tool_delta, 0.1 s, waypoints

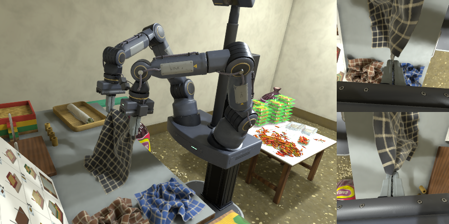R -221 399 926, -9 99 -9, -72 -12 -69, 2. L -95 405 756, -10 99 -7, 80 12 59, 2. Base. Camera 1390, 3 39 92, 100 -7 0

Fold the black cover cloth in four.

R478483468502501498501 L510516468496501499499 B500501500
